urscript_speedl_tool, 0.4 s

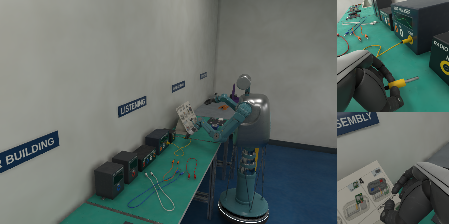R 409 624 2636, -83 55 -12, -14 0 99, 7, tips 18 31 106, 18 63 108, 6 44 74. L 174 843 2155, -49 85 20, 38 0 93, 1, tips 17 -35 106, 18 -57 108, 7 -45 63. Base. Camera 1710, 0 26 97, 100 -1 0

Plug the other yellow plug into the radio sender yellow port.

speedl(in_tool([0.000, 0.000, 0.000, 0.00, 0.00, 0.00]), a=5) # right
rq_move(234) # right
set_thumb([0.000, 0.000, 0.000]) # right
set_index([0.000, 0.000, 0.000]) # right
set_middle([0.000, 0.000, 0.000]) # right
speedl(in_tool([0.060, 0.003, 0.065, 0.00, 0.00, 0.00]), a=5) # left
rq_move(255) # left
set_thumb([0.000, 0.000, 0.000]) # left
set_index([0.000, 0.000, 0.000]) # left
set_middle([0.000, 0.000, 0.000]) # left
set_base([0.000, 0.000, 0.000])
